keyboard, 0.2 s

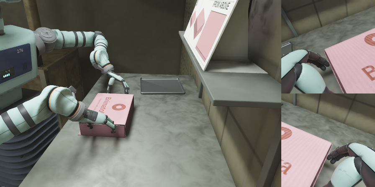R -138 427 611, 4 89 46, 99 3 -15, 68, tips 11 -1 104, 17 80 105, 4 80 105. L -111 428 885, -4 89 -46, -100 -3 4, 68, tips 11 1 104, 17 -79 105, 4 -79 105. Base. Camera 1327, 0 43 90, 100 0 0

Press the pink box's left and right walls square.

R> x1 thumb 2 -1 1 index 1 -1 1 L> x1
